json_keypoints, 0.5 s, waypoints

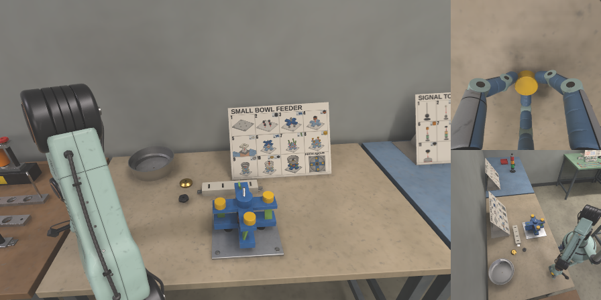R 283 237 20, 0 1 -100, 100 3 0, 30, tips 0 -22 148, 21 12 148, -20 12 148. Base. Camera -283 -193 718, 84 0 -54, -3 -100 -5
{"arm": {"points": [282.5, 235.6, 139.8, 257.8, 235.8, 19.7, 308.2, 237.4, 19.9], "thumb": [0.0, -22.4, 147.9], "index": [20.6, 12.1, 147.9], "middle": [-20.0, 11.8, 147.6]}, "base": [0.0, 0.0, 0.000]}

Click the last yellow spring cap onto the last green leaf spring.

{"arm": {"points": [282.7, 235.6, 140.3, 267.1, 236.1, 20.3, 299.3, 237.1, 20.4], "thumb": [0.0, 6.1, 130.4], "index": [-13.1, -7.6, 122.3], "middle": [13.4, -7.9, 122.2]}, "base": [0.1, -0.1, 0.000]}
